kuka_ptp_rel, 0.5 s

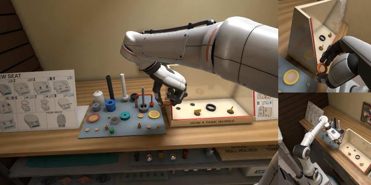R joints -31 -3 104 -71 113 81, 482 100 155, 6 3 -100, 12 -99 -2, 35, tips 21 38 176, 34 94 178, 9 94 177, -14 59 82, -31 58 75. Torso joints 357. Base. Camera -14 215 531, 84 1 -54, -2 -100 -5

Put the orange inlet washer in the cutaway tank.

PTP_REL {A1 8.06, A2 -9.69, A3 10.29, A4 7.22, A5 -22.69, A6 -11.26}
GRIP(20.0)
